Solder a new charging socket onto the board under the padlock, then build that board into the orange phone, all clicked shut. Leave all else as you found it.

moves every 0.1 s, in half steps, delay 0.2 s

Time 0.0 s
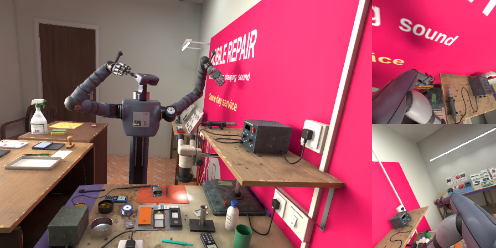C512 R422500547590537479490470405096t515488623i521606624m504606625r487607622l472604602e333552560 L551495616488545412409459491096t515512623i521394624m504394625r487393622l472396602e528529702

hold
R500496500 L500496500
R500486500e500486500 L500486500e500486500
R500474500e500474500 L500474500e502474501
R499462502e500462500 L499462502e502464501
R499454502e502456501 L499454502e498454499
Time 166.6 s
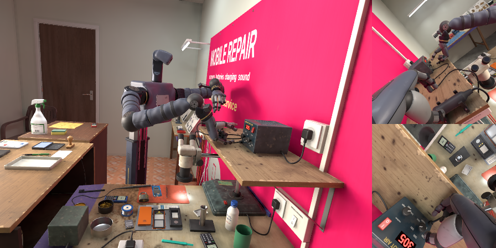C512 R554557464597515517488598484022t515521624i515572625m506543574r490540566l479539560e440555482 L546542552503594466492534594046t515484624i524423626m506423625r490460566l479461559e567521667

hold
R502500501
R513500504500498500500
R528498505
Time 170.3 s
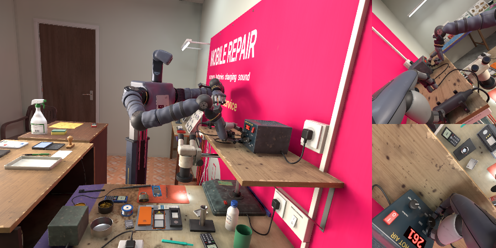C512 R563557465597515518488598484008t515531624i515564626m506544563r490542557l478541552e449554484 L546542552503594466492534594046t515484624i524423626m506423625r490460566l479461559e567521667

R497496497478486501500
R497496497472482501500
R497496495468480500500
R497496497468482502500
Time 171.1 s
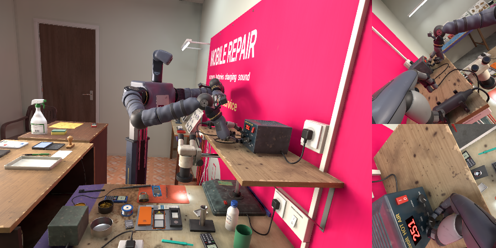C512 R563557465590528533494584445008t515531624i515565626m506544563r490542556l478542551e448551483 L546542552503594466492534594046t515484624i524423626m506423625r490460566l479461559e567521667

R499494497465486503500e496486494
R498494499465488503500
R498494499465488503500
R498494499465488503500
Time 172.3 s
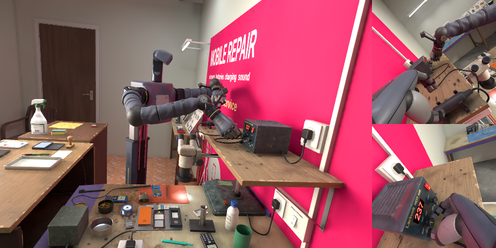C512 R563556465581556518508519402009t515530624i515564626m506544563r490542556l478542551e445549481 L546542552503594466492534594046t515484624i524423626m506423625r490460566l479461559e567521667

R499498504463494496500
R499498504464494494500
R497498503465494492500
R499500504465494492500
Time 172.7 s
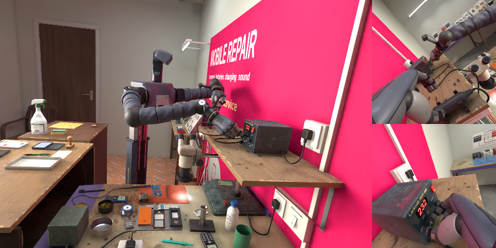C512 R563556465582557505513491401009t515530624i515564626m506544563r490542556l478542551e442550481 L546542552503594466492534594046t515484624i524423626m506423625r490460566l479461559e567521667

R499500504465494492500
R499500504465494490500
R499500504465494490500e485518501
R499500504465492490500
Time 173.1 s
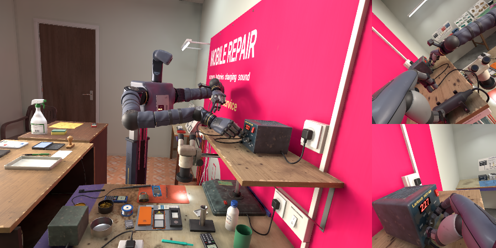C512 R563556465585552494516464408009t514530624i515564626m506544563r490542556l478542551e439554481 L546542552503594466493534594046t515484624i524423626m506423625r490460566l479461559e567521667

R499502504466490488500
R497502501467490487500
R497500501467490487500
R497500501470490490500e488520504
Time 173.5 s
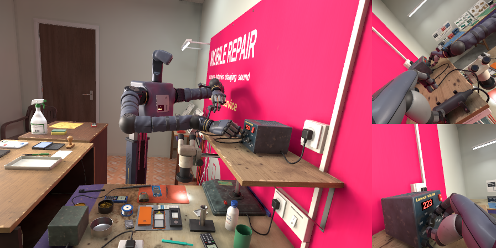C512 R563556465590543488518441421008t514530624i515563626m506544563r490542556l478542551e436559482 L546542552503594466492534594046t515484624i524423626m506423625r490460566l479461559e567521667

R499500502475492492500
R499500502483494494500
hold
R500498500499498497500
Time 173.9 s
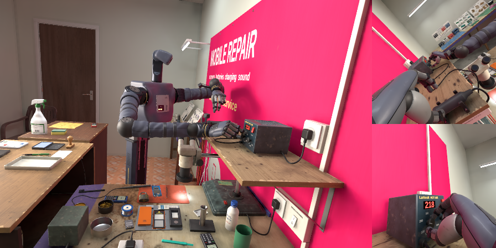C512 R563556465593535486518426435008t514530624i515563625m506544563r490542556l478542551e434563483 L546542552503594466492534594046t515484624i524423626m506423625r490460566l479461559e567521667

hold
R499498502
Rt501508498i502492498
Rt500503499i500497499
Rt500499500i500501500
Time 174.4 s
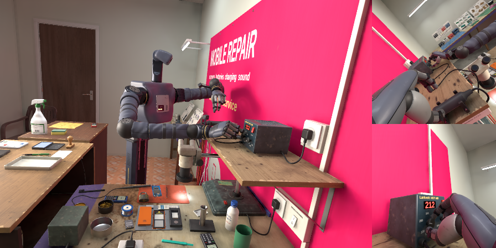C512 R563556465593534487518426436008t514530624i515563625m506544563r490542556l478542551e434564483 L546542552503594466492534594046t515484624i524423626m506423625r490460566l479461559e567521667

Rt500498500i499502500
Rt501497500i500503500
R500500500t501496500i500504500
Rt501493500i500507500m500501503r500500503l500498504
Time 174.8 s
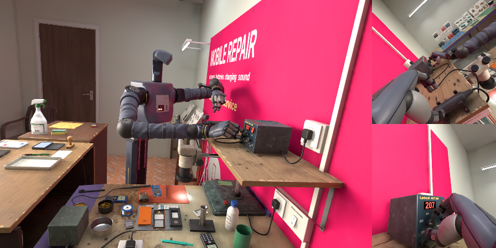C512 R563556465593534487518426436012t514528624i515565626m506544563r490542556l478542551e434564483 L546542552503594466492534594046t515484624i524423626m506423625r490460566l479461559e567521667

Rt500495500m500500506r500499504l500499503
Rt500497500r500498507l501498506
Rm500500506r500499504l500500503
Rm500500502r500500504l500500503
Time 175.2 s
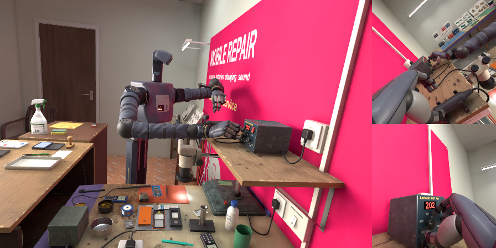C512 R563556465593534487518426436021t515522624i515572626m506544568r490541560l478540554e434564483 L546542552503594466492534594046t515484624i524423626m506423625r490460566l479461559e567521667

Rm500500502r500500502l500500502
Rm500500502r500500502
Rr500500502
Rm500500502r500500502l501500501
R496500501
R480500497m500500501r500499501
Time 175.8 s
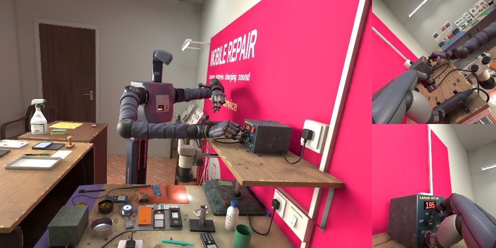C512 R563556465593534487518426436022t515521624i515572626m507544572r490541565l478540558e434564483 L546542552503594466492534594046t515484624i524423626m506423625r490460566l479461559e567521667

R464498494502500501500m500499501l500499501
R468494489514500503500
R482490485526500505500
R495486484530500504500
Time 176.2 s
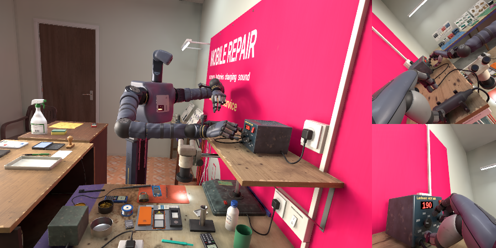C512 R558556464593535488518427434022t515521624i515572626m507544574r490540566l479539559e428563482 L546542552503594466492534594046t515484624i524423626m506423625r490460566l479461559e567521667

R501486484532500505500
R504486482533500507500e502458488
R503486480533502507500e504456489
R500486481532502505500e505462491
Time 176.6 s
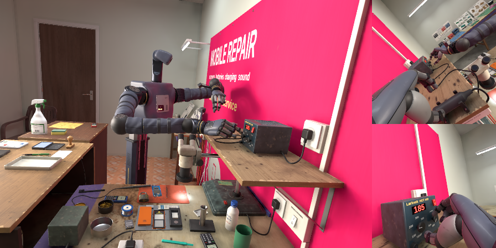C512 R557554461592539496520445419021t515521624i515572626m507543574r490540566l478539560e428556479 L546542552503594466492534594046t515484624i524423626m506423625r490460566l479461559e567521667

R500488481532500505500
R500486481534500505500
R502486482533500507500
R502486482533500507500
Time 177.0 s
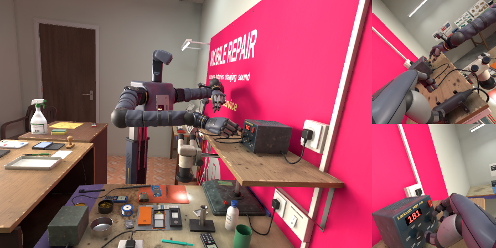C512 R557551457590542506521468408021t515521624i515572626m507543574r490540566l478539560e429548478 L546542552503594466492534594046t515484624i524423626m506423625r490460566l479461559e567521667

R502488482534500505500
R501488484532500505500
R503488484530500506500
R516490491524500504500
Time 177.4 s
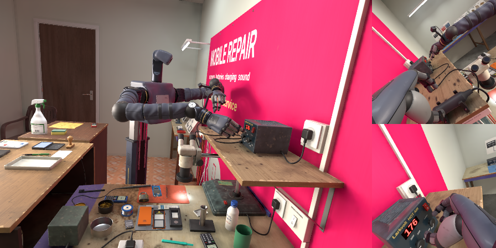C512 R557548453589543517522493403021t515521624i515572626m507543574r490540566l478539560e430541477 L546542552503594466492534594046t515484624i524423626m506423625r490460566l479461559e567521667

R528496497514500503500
R532502500506500502500
R527502503
R514500503
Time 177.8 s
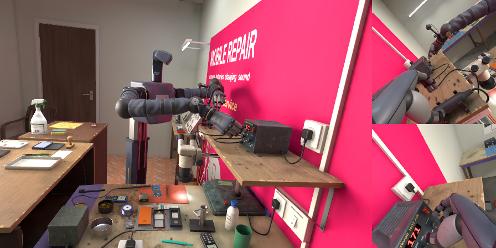C512 R561547452588542524522508403021t515521624i515572626m507543574r490540566l478539560e436539478 L546542552503594466492534594046t515484624i524423626m506423625r490460566l479461559e567521667

hold
hold
hold
R481498500500500500500i501501500e479492495
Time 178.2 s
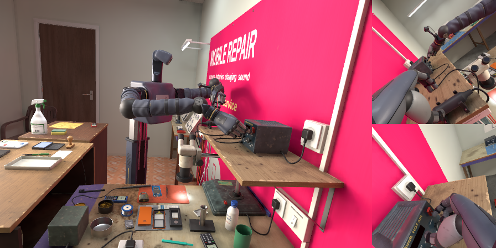C512 R564547452587542523522508403021t515521624i514572625m507543574r490540566l478539560e438539478 L546542552503594466493534594046t515484624i524423626m506423625r490460566l479461559e567521667

R456498500t500496500i501505500
R426496507496506507500t500488500i500513500
R409492518492508512500i500511500
R402488526489510515500
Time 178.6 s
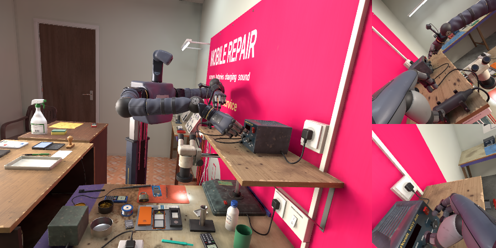C512 R555547453587545521520508402027t515518624i515577626m507543574r490540566l478539560e430538477 L546542552503594466492534594046t515484624i524423626m506423625r490460566l479461559e567521667

R407488532488510517500
R428490526490510516500e445480500
R452494518492506510500
R476498509496502505500
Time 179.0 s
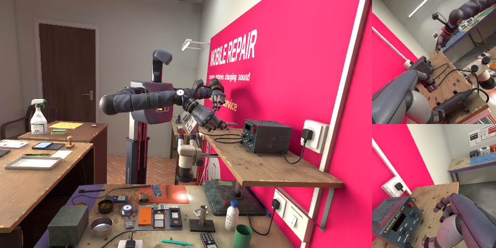C512 R536545458583555510512501401039t514510624i515584625m507543574r490540566l478539560e414535476 L546542552503594466492534594046t515484624i524423626m506423625r490460566l479461559e567521667

hold
hold
hold
hold
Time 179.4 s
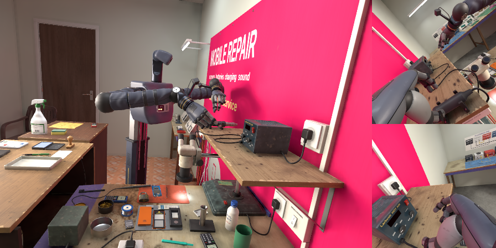C512 R533545459582557509511500401039t514509624i515584625m507543574r490540566l478539560e412534476 L546542552503594466492534594046t515484624i524423626m506423625r490460566l479461559e567521667

R499500502t501498501i500503501
Rt500491501i499510501
Rt501484500i500517499
Rt500482498i500517497
Rt500487498
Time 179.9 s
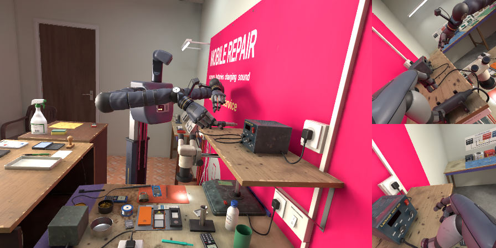C512 R533545459582557509511500401053t515501625i515594626m507543574r490540566l478539560e412534476 L546542552503594466493534594046t515484624i524423626m506423625r490460566l479461559e567521667

hold
hold
hold
hold
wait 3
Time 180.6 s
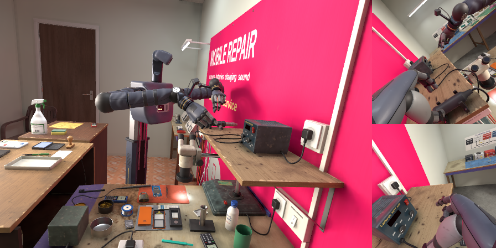C512 R533545459582557509511500401071t515488623i515605623m507543574r490540566l478539560e412534476 L546542552503594466492534594046t515484624i524423626m506423625r490460566l479461559e567521667

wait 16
R485518501499500504500t500504501i500491502
R469538504500498506500t500511501i500482498
R454558505499498508500t500513501i500483496
R443572506499496510500t500512498i500486488
R436578508499496515500t500510493i501488485
R435580510499496516500t500512486i501489488
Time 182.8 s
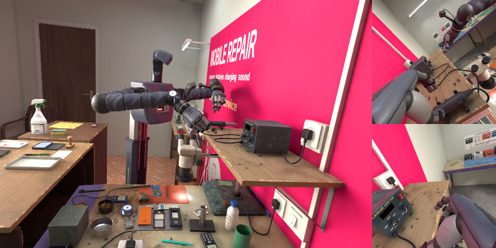C512 R525554460579561509512500401050t515500624i515587621m507543574r490540566l478539560e403537478 L546542552503594466492534594046t515484624i524423626m506423625r490460566l479461559e567521667

R437580510499494516500t501511485i502490494
R437580510498494518500t501512489i501491499
R439580513497494520500t501512494i501488500
R441580518497494520500t501510498i501488500
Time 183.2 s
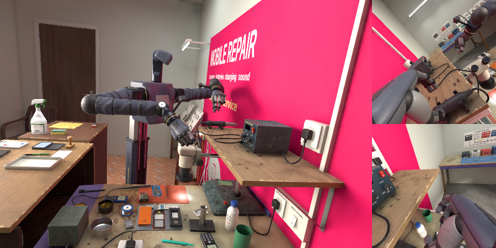C512 R511572462570570511516500401028t516514610i517573608m507543574r490540566l478539560e391539481 L546542552503594466492534594046t515484624i524423626m506423625r490460566l479461559e567521667

R442582523497494520500t501510499i501490500
R443582525497496522500i501495500
R446582528497496522500t501507500i501497500
R449580531495496521500t500507500i500499500
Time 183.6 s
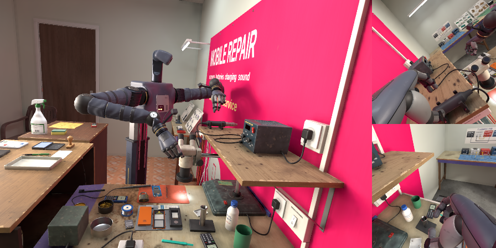C512 R497590466558580512520501402009t517527607i518559608m507543574r490540566l478539560e384540484 L546542552503594466492534594046t515484624i524423626m506423625r490460566l479461559e567521667

R452582536494496523500t500501500i500498499e500502500
R455582540494496525500t500502498i501494497m500500499r500501498l501500498
R459582541494498523500t500502500i500499500m500500501r500500499l501500500
R457586545494498523500t500502500
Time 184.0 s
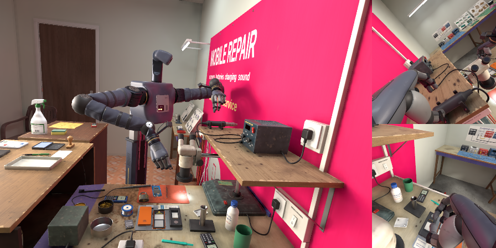C512 R486609473544589510522500403002t517533607i519557608m507543574r490540566l478539560e383541485 L546541552503594466493534594046t515484624i524423626m506423625r490460566l479461559e567521667

R461584548492498523500t501505498i501497499m500500499r500500499l500500499
R462582549492500525500t500502500i500502501m499500500r500500501l500500501
R466584550494500525500
R469584549494500525500m500500501r500500501l500500501
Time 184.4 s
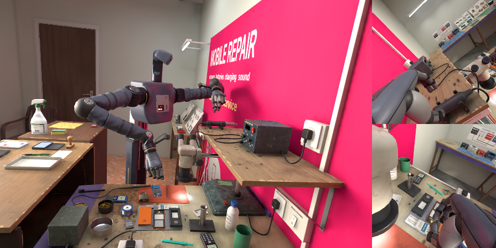C512 R476627483527596506524499403000t518537605i519554607m507543573r490540565l479539559e388547483 L546542552503594466492534594046t515484624i524423626m506423625r490460566l479461559e567521667

R469584547494500525500e554552495
R473578542494500523500
R480562529497502520500
R485544518499502515500
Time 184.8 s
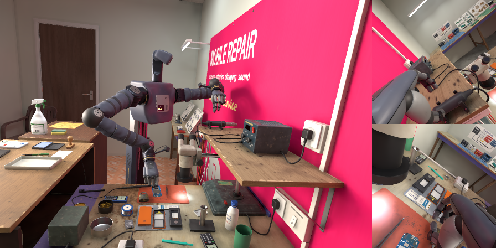C512 R468646493509600501524499403000t518537606i519557608m506543574r490540566l479539560e399559483 L546542552503594466492534594046t515484624i524423626m506423625r490460566l479461559e567521667

R493522508499500508500
hold
R500500500
hold
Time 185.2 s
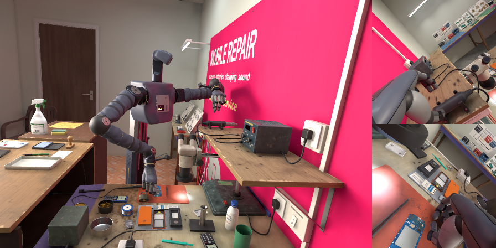C512 R466654496500600500523500403000t518537606i519558608m506543574r490540566l479539560e403563483 L546542552503594466492534594046t515484624i524423626m506423625r490460566l479461559e567521667

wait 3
R500500500
hold
hold
R515506505
R529514508
R531518508
R525518506
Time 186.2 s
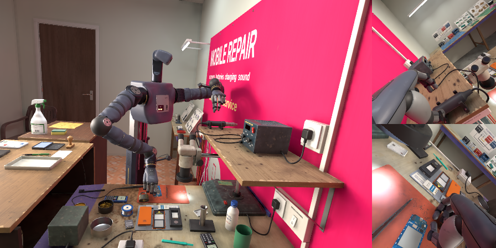C512 R469655497500600500523500403000t518537606i519558608m506543574r490540566l479539560e406565483 L546542552503594466492534594046t515484624i524423626m506423625r490460566l479461559e567521667

R515516505
R503514503
R499510502
R500504500
